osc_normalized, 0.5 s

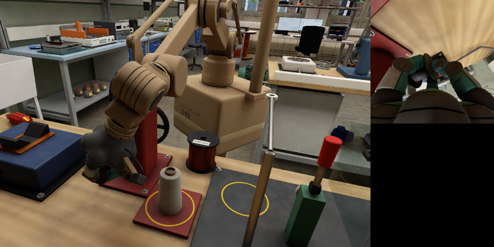R 703 380 137, 34 -31 -89, 86 -28 43, 19, tips 0 -24 121, 9 5 116, -21 12 124. Camera 784 804 459, -52 -72 -45, -82 56 5

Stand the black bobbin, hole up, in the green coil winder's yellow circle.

[0.173, 0.155, 0.070, 0.020, -0.010, 0.008, 0.95, 0.000, 0.000, 0.000, 0.000, 0.000, 0.000, 0.000, 0.000, 0.000]
